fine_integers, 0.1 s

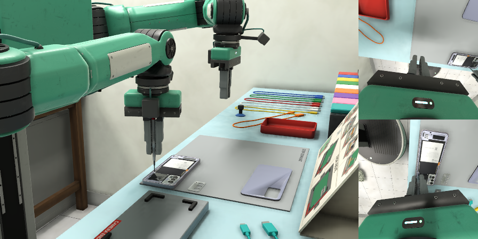R 452 -81 61, 0 0 -100, 95 30 0, 8. L 521 199 132, -1 0 -100, -1 -100 0, 8. Base. Camera 807 -786 337, -38 89 -26, 92 39 0
45171,-8078,6149,-18536,-25340,-39,842,52050,19854,13161,-31390,180,95,832,0,0,0

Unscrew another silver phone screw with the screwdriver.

45004,-8327,4413,-18536,-25339,-34,0,51995,19866,13178,-31392,181,97,916,1,2,4
